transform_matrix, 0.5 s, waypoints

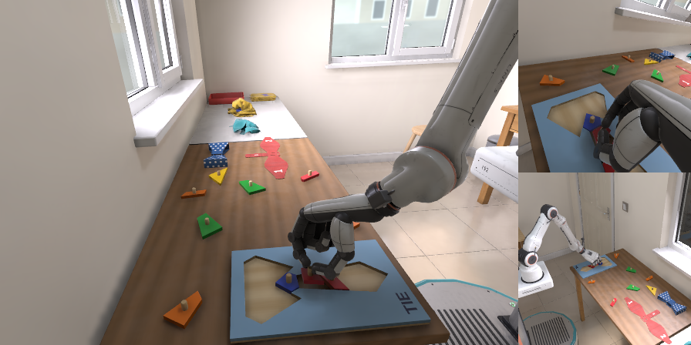R 644 151 45, 29 25 -92, 66 -75 0, 0, tips 25 51 155, 26 78 157, 9 63 92, -14 60 82, -31 58 75. Base. Camera 726 580 476, 3 -90 -43, -100 -1 -4
matrix: 0.692 0.663 0.288 0.644 0.612 -0.749 0.255 0.151 0.384 0.000 -0.923 0.045; gripper: 0.000; thumb: 0.025 0.051 0.155; index: 0.026 0.078 0.157; middle: 0.009 0.063 0.092; ring: -0.014 0.060 0.082; little: -0.031 0.058 0.075
base: 0.000 0.000 0.000

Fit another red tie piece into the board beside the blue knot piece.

matrix: 0.693 0.663 0.283 0.648 0.608 -0.749 0.265 0.151 0.387 -0.011 -0.922 0.032; thumb: 0.026 0.056 0.153; index: 0.026 0.074 0.155; middle: 0.009 0.063 0.093
